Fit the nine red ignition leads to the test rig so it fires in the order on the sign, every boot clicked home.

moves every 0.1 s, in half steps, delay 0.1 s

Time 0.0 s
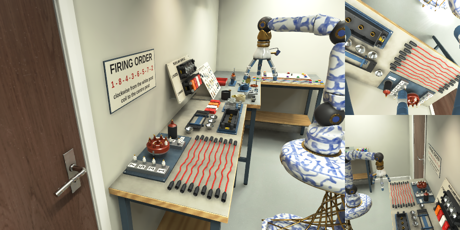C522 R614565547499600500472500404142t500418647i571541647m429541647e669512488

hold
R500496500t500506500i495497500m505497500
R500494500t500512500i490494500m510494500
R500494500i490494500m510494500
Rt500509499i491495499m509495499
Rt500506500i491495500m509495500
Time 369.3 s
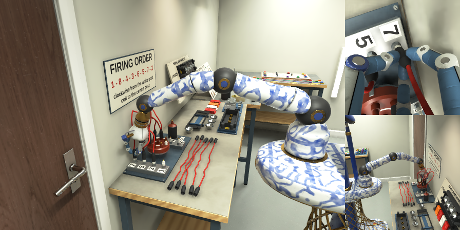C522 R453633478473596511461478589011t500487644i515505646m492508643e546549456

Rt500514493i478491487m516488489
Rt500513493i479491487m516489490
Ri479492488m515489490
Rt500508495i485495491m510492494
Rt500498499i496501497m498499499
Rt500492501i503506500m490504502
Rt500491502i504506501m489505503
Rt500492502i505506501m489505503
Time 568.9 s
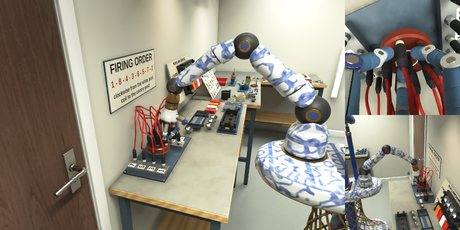C522 R488622493480598504408483465028t500478647i519511646m481511646e567520470

R502494499
R504484499
R511472499
R520464497500502500500
R534462491500510500500
R549464483499516502500
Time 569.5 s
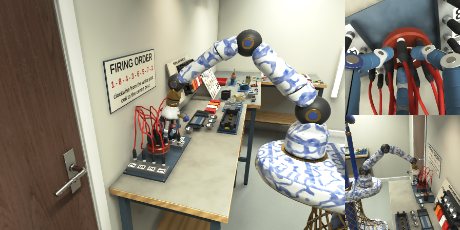C522 R491617493480598504408483465028t500478647i519511646m481512646e570517469

R566466471498522499500
R581468465497528497500
R594468462495528495500
R600468464496526493500
R599464466494522490500
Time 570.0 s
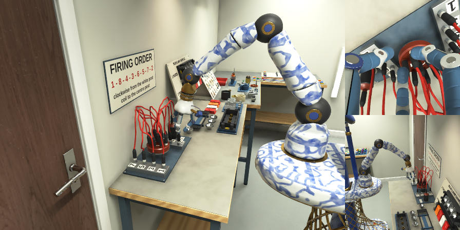C522 R508609486481598506403482485029t500478647i519511646m481512646e584504460

R588464467495516488500
R567472475495512488500
R544482485
R521492493497502495500
R507496498
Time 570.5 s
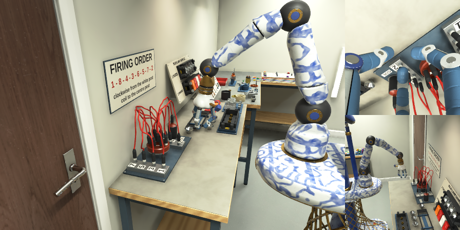C522 R529602479488599505401488499029t500478647i519511646m481512646e600496453

hold
hold
hold
hold
hold
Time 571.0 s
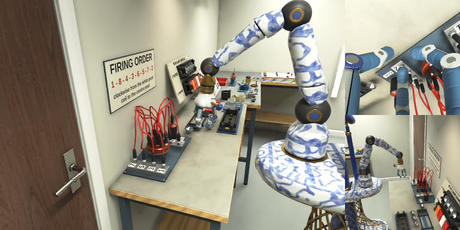C522 R530601478489599504401490499029t500478647i519511646m481512646e600496453

hold
hold
hold
hold
hold
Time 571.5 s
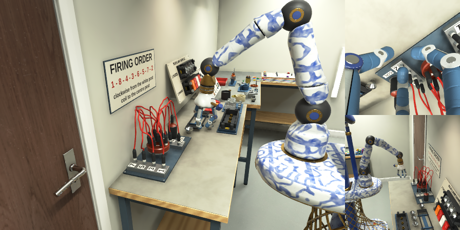C522 R530601478490599504401490499029t500478647i519511646m481512646e600496453

done
